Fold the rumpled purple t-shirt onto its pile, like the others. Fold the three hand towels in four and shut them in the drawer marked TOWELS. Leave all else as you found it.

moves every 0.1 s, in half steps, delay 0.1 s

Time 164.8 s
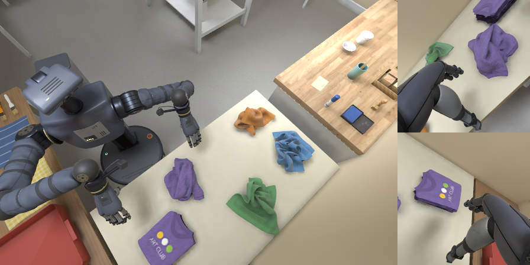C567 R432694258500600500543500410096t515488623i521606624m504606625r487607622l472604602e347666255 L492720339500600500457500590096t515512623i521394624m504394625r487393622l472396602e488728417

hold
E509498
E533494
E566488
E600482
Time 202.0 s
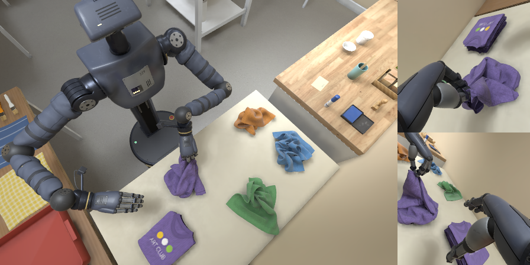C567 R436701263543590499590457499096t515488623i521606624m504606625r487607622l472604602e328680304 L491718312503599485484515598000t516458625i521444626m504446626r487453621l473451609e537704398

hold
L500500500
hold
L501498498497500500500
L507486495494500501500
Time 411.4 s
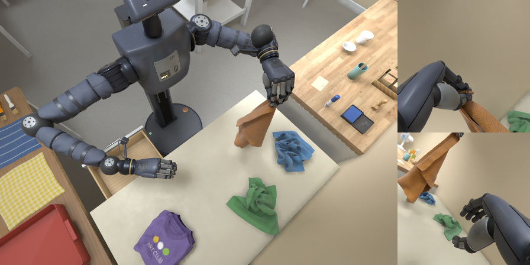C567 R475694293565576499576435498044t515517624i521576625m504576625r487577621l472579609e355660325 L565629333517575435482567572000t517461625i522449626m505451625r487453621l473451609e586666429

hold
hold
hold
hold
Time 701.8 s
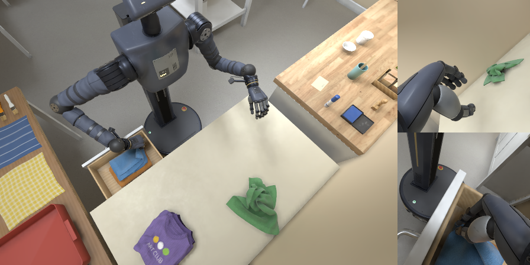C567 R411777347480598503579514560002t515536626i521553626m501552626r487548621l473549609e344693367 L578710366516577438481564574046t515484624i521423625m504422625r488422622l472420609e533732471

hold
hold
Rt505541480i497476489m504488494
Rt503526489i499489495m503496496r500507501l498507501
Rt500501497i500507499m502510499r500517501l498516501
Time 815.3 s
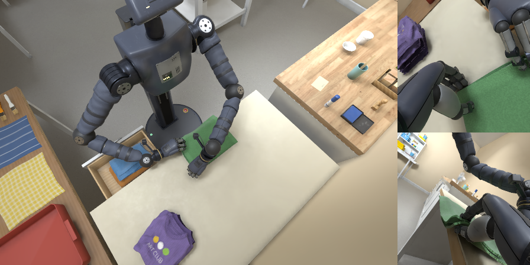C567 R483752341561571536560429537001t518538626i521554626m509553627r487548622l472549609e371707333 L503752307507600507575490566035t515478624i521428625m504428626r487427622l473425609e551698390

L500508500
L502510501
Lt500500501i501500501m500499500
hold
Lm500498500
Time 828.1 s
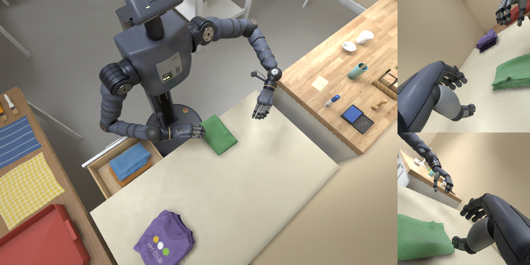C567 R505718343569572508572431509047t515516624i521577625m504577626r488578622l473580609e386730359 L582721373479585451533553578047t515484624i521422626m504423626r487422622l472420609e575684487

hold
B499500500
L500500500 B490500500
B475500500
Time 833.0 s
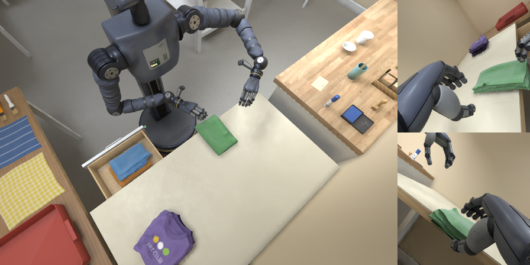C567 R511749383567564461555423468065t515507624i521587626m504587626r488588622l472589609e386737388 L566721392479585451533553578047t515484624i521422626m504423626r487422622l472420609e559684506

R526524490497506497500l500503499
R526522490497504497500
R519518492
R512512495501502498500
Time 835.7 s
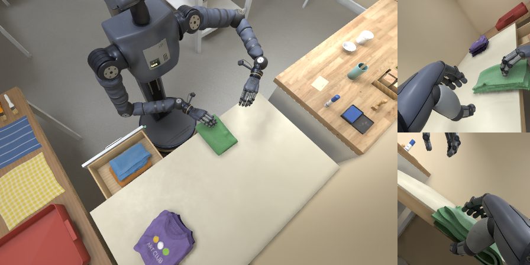C567 R525754374566562457552421467070t515504624i521589625m504589625r488590622l473592608e401739387 L566721392479585451533553578047t515484624i521422626m504423626r487422622l472420609e559684506

hold
hold
R500498500
hold
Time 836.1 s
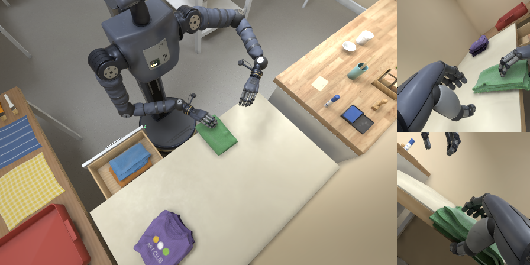C567 R526754373566562457552421467070t515504624i521589625m504589625r488590622l473592608e402739386 L566721392479585451533553578047t515484624i521422626m504423626r487422622l472420609e559684506

hold
R498498499t500504500i500497500m500497500r500497500l500497501
R497496500t500506500i500495500m500495500r500495500l500495501
R496494502t500506500i500495500m500495500l500495501
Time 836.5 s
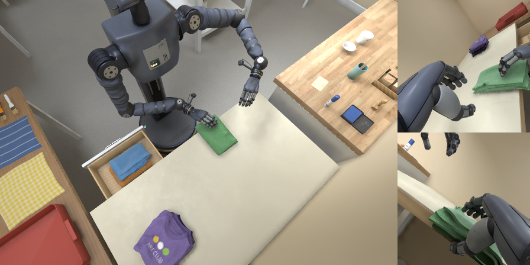C567 R526754373566562457552421467067t515506624i521588625m504588626r488588622l473590609e402739386 L566721392479585451533553578047t515484624i521422626m504423626r487422622l472420609e559684506

R496492502t500505500i500495500m500495500r500495500l500496500
R497494500t500505500i500495500m500495500r500495500l500496500
R499494502t500504500i500495500m500495500r500495500
R497494503t500504500i500495500m500495500r500495500l500497500
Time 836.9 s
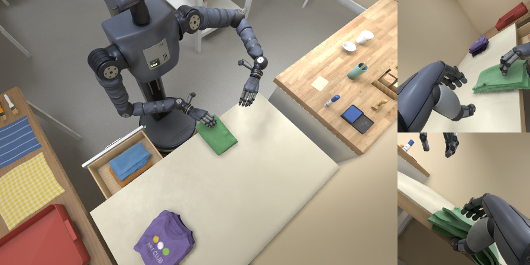C567 R525753373566562457552421467053t515513624i521581625m504581626r488582622l473583610e401739387 L566721392479585451533553578047t515484624i521422626m504423626r487422622l472420609e559684506

R496494502t500504500i500495500m500495500r500495500l500497500
R497494500t500504500i500495500m500495500r500495500l500497500
R497492500t500504500i500495500m500495500r500495500l500497500
R497492503t500504500i500495500m500495500r500495500l500497500
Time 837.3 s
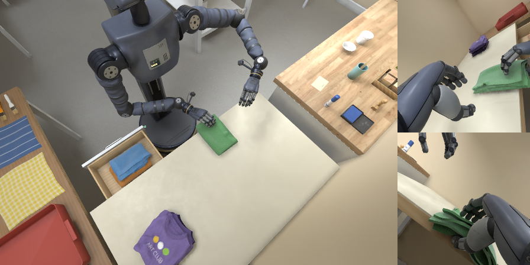C567 R524751373566562457552421467043t515517624i521575625m504575626r488576622l473580610e400739387 L566721392479585451533553578047t515484624i521422626m504423626r487422622l472420609e559684506

R497494503t500504500i500495500m500495500r500494500l500497500
R499496502t500504500i500495500m500494500r500494500l500497500
Rt500504500i500495500m500494500r500494500l500497500
R498498499t499504500i500495500m500494500r500494500l500497500
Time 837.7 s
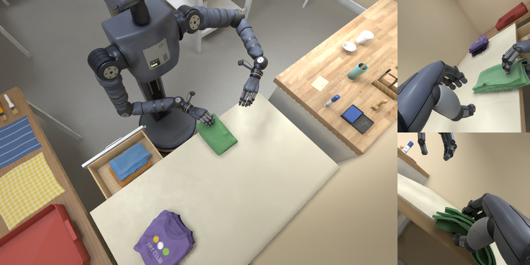C567 R524750374566562457552421467032t516521624i521568625m504568626r488568622l473576610e400739387 L566721392479585451533553578047t515484624i521422626m504423626r487422622l472420609e559684506

Rt499504500i500495500m500494500r500494500l500496500
Rt500504500i500494500m500494500r500494500
Rt500505500i500494500m500494500r500494500l500496500
Rt500505500i500494500m500494500r500494500l500496500
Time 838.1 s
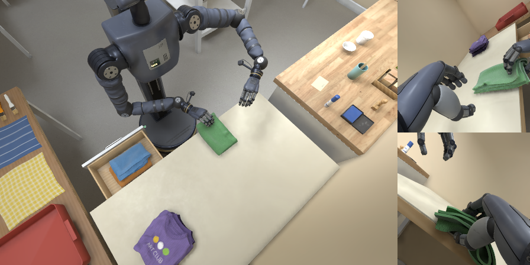C567 R524750374566562457552421467021t515525624i521562626m504561626r488561622l473571610e400739387 L566721392479585451533553578047t515484624i521422626m504423626r487422622l472420609e559684506

Rt500506500i500494500m500494500r500494500l500496500
R499498502t500506500i500493500m500493499r500494499l500495500
Rt500507499i500492499m500492498r500494499l500495500
Rt500503499i500491498m500492498r500494499l500494500
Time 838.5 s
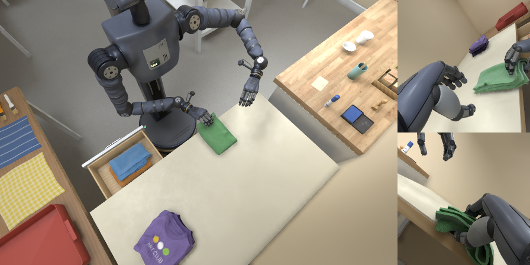C567 R524750374566562457552421467014t515527625i521557627m504556627r488554622l473566610e400739387 L566721392479585451533553578047t515484624i521422626m504423626r487422622l472420609e559684506

R498500499i500491498m500492499r500495500l500494500
Rt500507499i499496499m500497499r500495500l500493500
Rt501522495i499491497m500495497l500488500
Rt503537488i498484493m501491495
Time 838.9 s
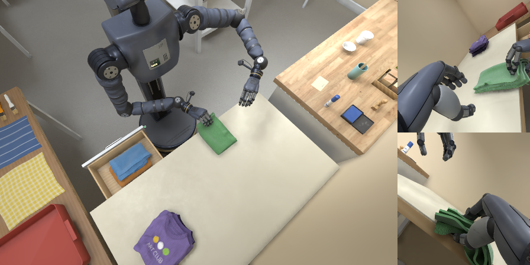C567 R524750374566562457552421467012t514524626i521551626m504552627r487549622l472555610e399739387 L566721392479585451533553578047t515484624i521422626m504423626r487422622l472420609e559684506

Rt505546481i498479490m501488493
Rt505545480i497479490m501487493r502493497l501498499
hold
Rm500486493
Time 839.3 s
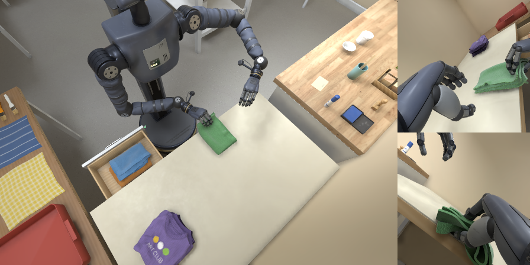C567 R524750374566562457552421467008t515529625i521552626m506552627r487549623l473549609e399739387 L566721392479585451533553578047t515484624i521422626m504423626r487422622l472420609e559684506

Ri497477489
hold
hold
R501490496503498503500
R503478490505496504500
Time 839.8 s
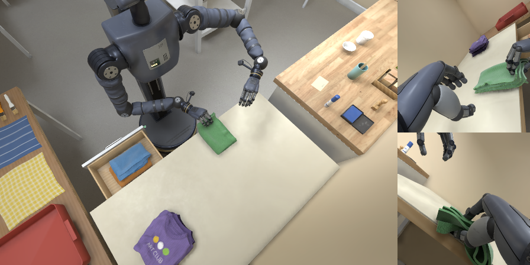C567 R524750374566562457552421467008t516529625i522552626m509552627r488549623l473549609e399739387 L566721392479585451533553578047t515484624i521422626m504423626r487422622l472420609e559684506

R504468485508496506500e504498483
R505462481509496508500
R505458481511494509500
R505458481511494509500
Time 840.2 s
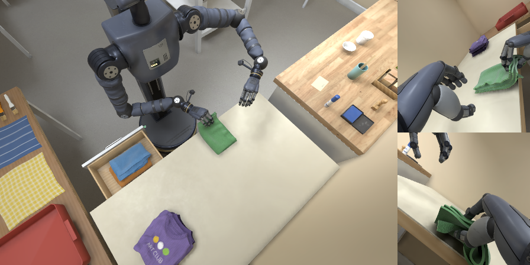C567 R524744371564567463556426464008t516529625i522552626m509552627r488548623l473549609e400739384 L566721392479585451533553578047t515484624i521422626m504423626r487422622l472420609e559684506

R507458482511494509500
R507460482509494508500
R504468485508496506500
R502480491506498505500
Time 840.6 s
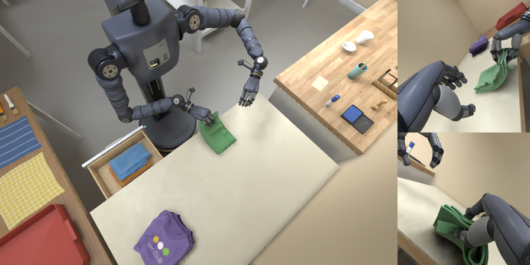C567 R526735368561573471563432461008t516529625i522552626m509551627r488548622l473549609e404738376 L566721392479585451533553578047t515484624i521422626m504423626r487422622l472420609e559684506

R500490497503498503500
R500496500
hold
hold
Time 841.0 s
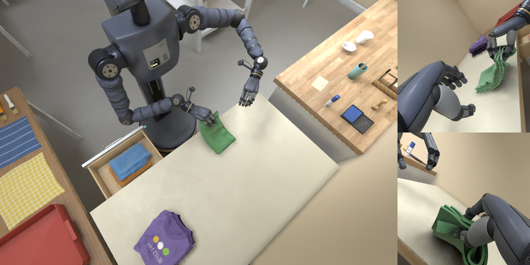C567 R526733366560576474565435461008t516529625i522552626m509551627r488548622l473549609e405737373 L566721392479585451533553578047t515484624i521422626m504423626r487422622l472420609e559684506

hold
hold
R506488487502496504500
R513474469505492507500
R517458452508488509500
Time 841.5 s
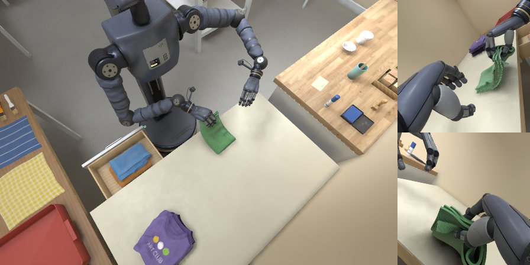C567 R527731365559577476567436461008t516529625i522552626m509551627r488548622l473549609e406736371 L566721392479585451533553578047t515484624i521422626m504423626r487422622l472420609e559684506

R517452442510486513500e533456403
R514448439511484515500t504543480e531444396
R510446438511482515500
R502448442511482515500
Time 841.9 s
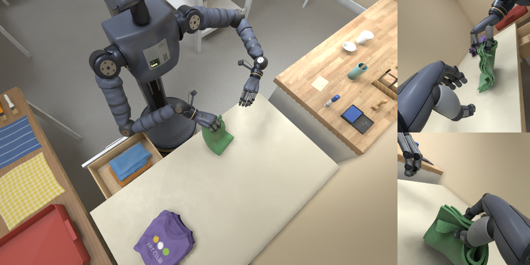C567 R530721353554583488576446465008t516528625i522552626m509551627r488547622l473549609e413728353 L566721392479585451533553578047t515484624i521422626m504423626r487422622l472420609e559684506

R495450446513482516500
R486454454513482516500
R479456459511482515500i497477489
R470460465509480515500
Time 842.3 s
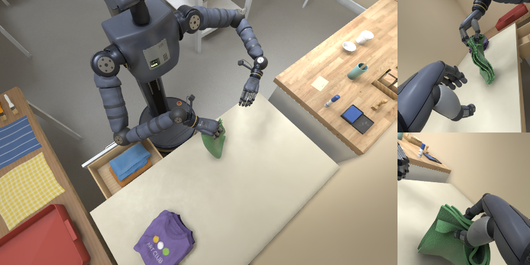C567 R528711342544590501586458471008t516528625i522551626m509551627r488547622l473549609e414714335 L566721392479585451533553578047t515484624i521422626m504423626r487422622l472420609e559684506

R460462467505478512500
R450462466504476511500
R444462464504476511500
R440466466504476511500
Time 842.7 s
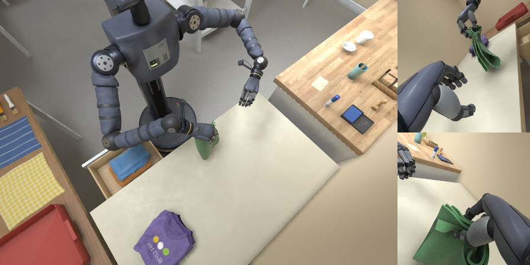C567 R519702335535593511593466485008t517528625i521551626m509551626r488546622l473549609e408702325 L566721392479585451533553578047t515484624i521422626m504423626r487422622l472420609e559684506

R437470466505476509500
R436474468505476509500
R436478468504476511500
R433484471502476510500
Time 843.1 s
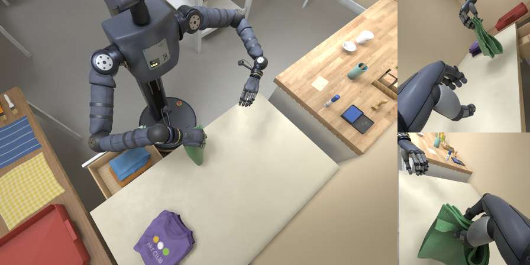C567 R505696328526595519596473501008t517528626i521551626m509550626r488546622l473549609e399693320 L566721392479585451533553578047t515484624i521422626m504423626r487422622l472420609e559684506

R431490474502476510500
R427494481502476507500
R426496489501478506500
R424496494501480506500
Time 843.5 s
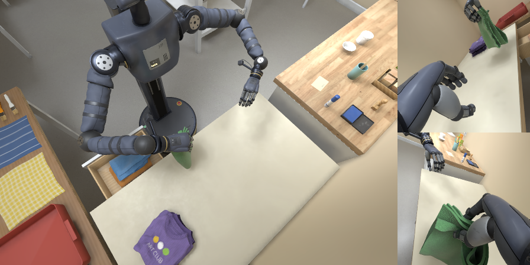C567 R489694323517596524596478518008t518528626i521551626m508550626r488546621l473549609e390689320 L566721392479585451533553578047t515484624i521422626m504423626r487422622l472420609e559684506

R422496500501480506500
R422498503501480506500
R422498506501480506500
R424498507501480506500
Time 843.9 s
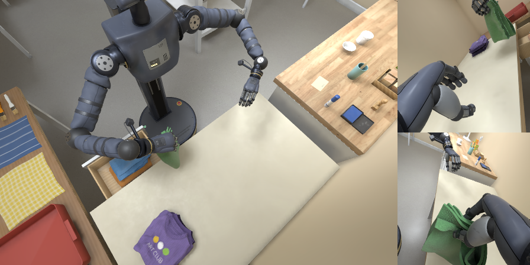C567 R470694323510596526592482533008t518528626i521551626m508550626r488545621l473549609e376686322 L566721392479585451533553578047t515484624i521422626m504423626r487422622l472420609e559684506

R424500510499478504500
R423502512499476504500
R423502512500476503500
R423504514502476501500
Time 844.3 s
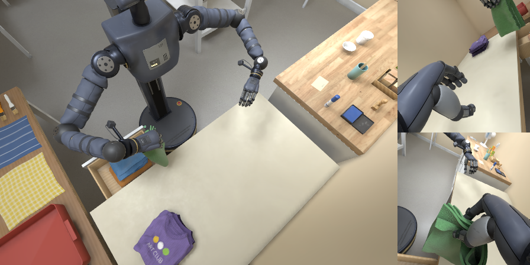C567 R455694325504596526587484547008t519528626i521551626m508550626r488545621l473549609e368683325 L566721392479585451533553578047t515484624i521422626m504423626r487422622l472420609e559684506

R425506518500476500500
R430508522499474502500e450462523
R433512528500474503500
R440522531502476501500
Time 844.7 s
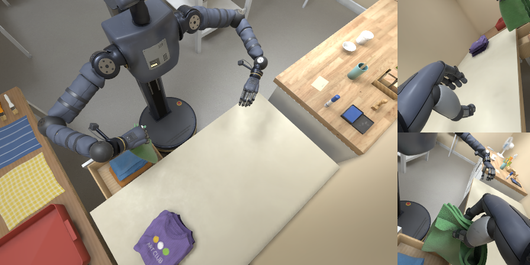C567 R439695329499596526577484562008t519528626i521551626m508550626r488545621l473549609e356676330 L566721392479585451533553578047t515484624i521422626m504423626r487422622l472420609e559684506

R448534532500480500500
R457544530499484502500
R468546526499486502500
R479540519502490501500
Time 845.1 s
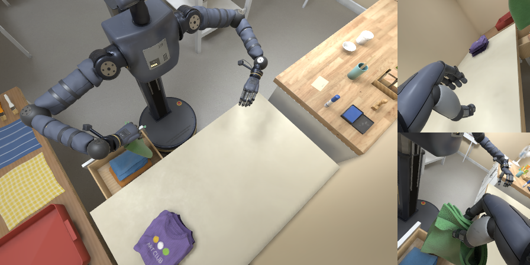C567 R428703336495597526567484572008t519528626i521551626m508550626r488545621l473549609e347664336 L566721392479585451533553578047t515484624i521422626m504423626r487422622l472420609e559684506

R487530513502494501500
R494516508
R497504503
hold
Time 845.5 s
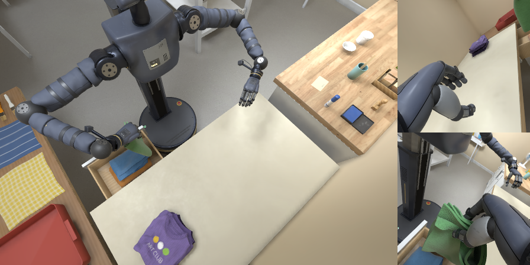C567 R426709338494596526565484575008t519528626i521551626m508550626r488545621l473549609e345660338 L566721392479585451533553578047t515484624i521422626m504423626r487422622l472420609e559684506

hold
hold
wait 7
R500510503
R499522507498500499500
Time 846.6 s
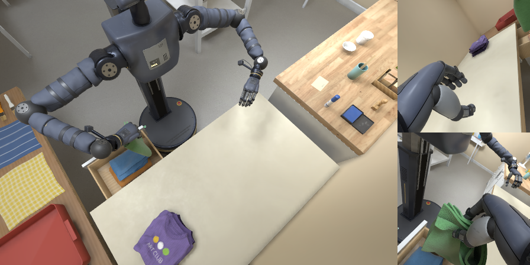C567 R426709338494596526565484575008t519528626i521551626m508550626r488545621l473549609e345660338 L566721392479585451533553578047t515484624i521422626m504423626r487422622l472420609e559684506

R501532511498502499500
R504538514
R507538516500502500500
R509538520500502500500
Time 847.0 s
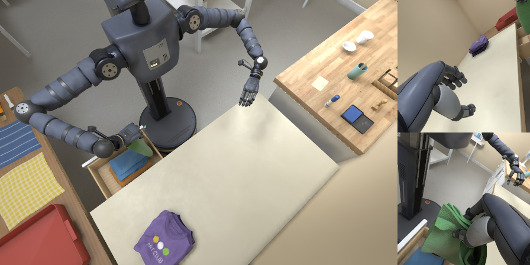C567 R426715341494596526565484574008t519528626i521551626m508550626r488545621l473549609e345660338 L566721392479585451533553578047t515484624i521422626m504423626r487422622l472420609e559684506

R509538518500504500500
R506538515
R498538509500502500500
R492536501498502499500
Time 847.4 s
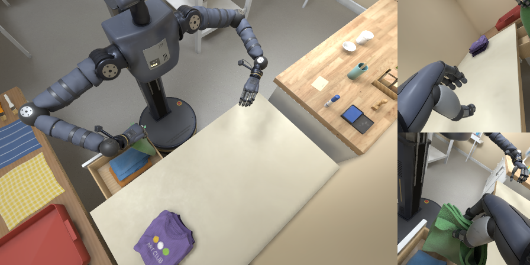C567 R428724344495596526567484572008t519528626i521551626m508550626r488545621l473549609e345664338 L566721392479585451533553578047t515484624i521422626m504423626r487422622l472420609e559684506

R479528488498502499500
R471520479501502498500
R468516476501500498500
R468518476
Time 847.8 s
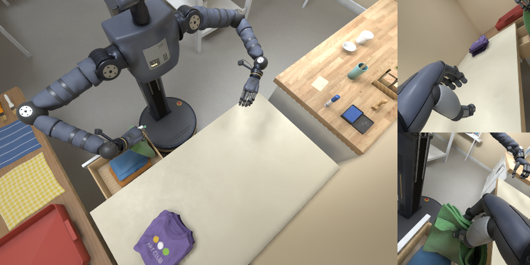C567 R424730342496596527568483571008t519528626i521551626m508550626r488545621l473549609e345661338 L566721392479585451533553578047t515484624i521422626m504423626r487422622l472420609e559684506

R468520476
R469522477501500498500
R471524479
R471524479
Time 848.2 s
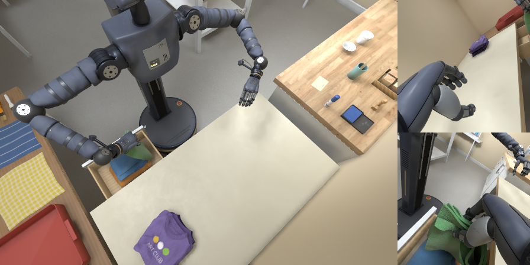C567 R417735337497596528568482571008t519528626i521551626m508550626r488545621l473549609e344658338 L566721392479585451533553578047t515484624i521422626m504423626r487422622l472420609e559684506

R471524479500500500500
R471524479501500498500
R471526479
R472526477501500498500
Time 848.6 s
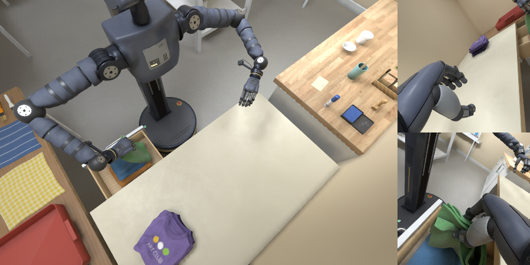C567 R411740333498596528568480571008t519528626i521551626m508550626r488545621l473549609e344659339 L566721392479585451533553578047t515484624i521422626m504423626r487422622l472420609e559684506

R474526478501502498500
R474526478
R473526480501500498500
R473528480500500497500
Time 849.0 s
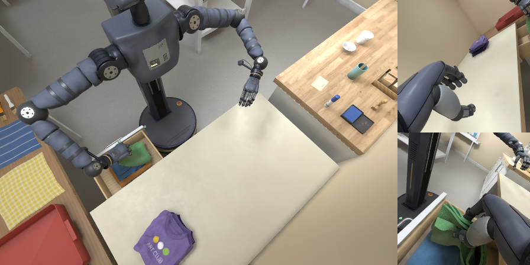C567 R405746328500596529568479570008t519528626i521551626m508550626r488545621l473549609e344663339 L566721392479585451533553578047t515484624i521422626m504423626r487422622l472420609e559684506

R473528480501500498500
R474528478501500498500
R474528478501500498500
R473528480501500498500
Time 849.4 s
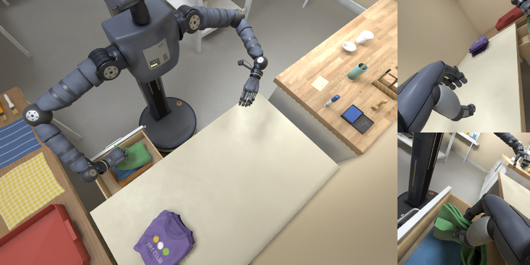C567 R399753323502595530568476570008t519528626i521551626m508550626r488545621l473549609e345671339 L566721392479585451533553578047t515484624i521422626m504423626r487422622l472420609e559684506

R473528480501500498500
R474528478
R475528480500500497500
R475530480
